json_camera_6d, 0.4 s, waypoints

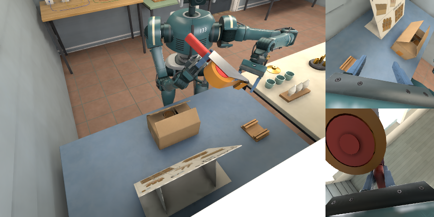R 181 -211 726, 45 -39 -80, 54 -59 60, 22. L 394 -107 912, -37 89 27, -80 -45 39, 75. Base. Camera 891, -2 -67 -74
{"right": {"position": [0.181, -0.211, 0.726], "rotation": [0.711, 0.702, 0.055, 0.540, -0.594, 0.596], "gripper": 0.022}, "left": {"position": [0.394, -0.107, 0.912], "rotation": [-0.471, 0.066, -0.879, -0.799, -0.454, 0.394], "gripper": 0.075}, "base": [0.000, 0.000, 0.000]}

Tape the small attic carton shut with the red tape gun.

{"right": {"position": [0.087, -0.165, 0.703], "rotation": [0.655, 0.753, -0.057, 0.726, -0.607, 0.323], "gripper": 0.000}, "left": {"position": [0.290, -0.083, 0.918], "rotation": [-0.519, -0.097, -0.849, -0.678, -0.558, 0.478], "gripper": 0.075}, "base": [0.000, 0.000, 0.000]}
